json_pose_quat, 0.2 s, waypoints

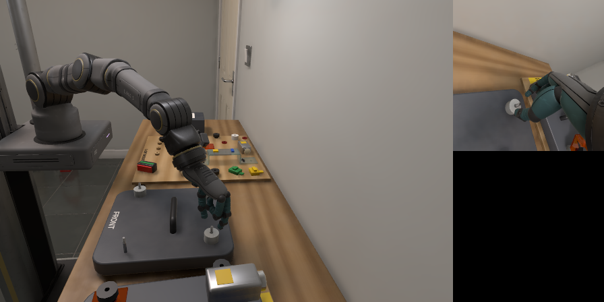R 526 -480 86, 0 0 -100, 65 -76 0, 21, tips 13 15 104, 12 60 105, 5 37 53. Base. Camera 478 -911 424, 14 90 -40, 99 -14 5
{"arm": {"position": [0.526, -0.480, 0.086], "rotation": [0.002, 0.939, 0.344, 0.000], "gripper": 0.021, "thumb": [0.013, 0.015, 0.104], "index": [0.012, 0.060, 0.105], "middle": [0.005, 0.037, 0.053]}, "base": [0.000, 0.000, 0.000]}

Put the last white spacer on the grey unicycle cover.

{"arm": {"position": [0.537, -0.436, 0.100], "rotation": [0.001, 0.934, 0.356, 0.000], "gripper": 0.029, "thumb": [0.013, 0.010, 0.104], "index": [0.012, 0.067, 0.105], "middle": [0.005, 0.037, 0.059]}}
